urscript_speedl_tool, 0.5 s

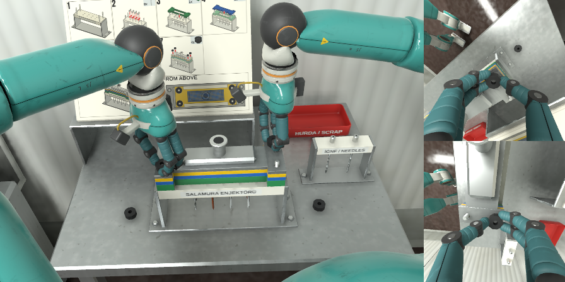R 96 504 563, 0 100 0, -16 0 99, 15, tips 0 -17 145, 12 15 146, -12 16 146. L -121 505 511, 0 100 0, -76 0 65, 15, tips 0 17 145, 12 -14 146, -12 -16 146. Base. Camera 692, -3 66 75, 100 5 0

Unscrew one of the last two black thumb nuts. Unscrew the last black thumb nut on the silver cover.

speedl(in_tool([-0.003, 0.001, 0.001, 0.01, 0.01, -2.13]), a=5) # right
rq_move(254) # right
set_thumb([0.000, -0.009, 0.004]) # right
set_index([0.000, 0.007, 0.002]) # right
set_middle([0.000, 0.005, 0.003]) # right
speedl(in_tool([0.003, -0.001, -0.001, 0.00, 0.00, -2.15]), a=5) # left
rq_move(254) # left
set_thumb([0.000, 0.008, 0.005]) # left
set_index([0.000, -0.007, 0.005]) # left
set_middle([0.000, -0.007, 0.003]) # left
set_base([0.000, 0.000, 0.000])
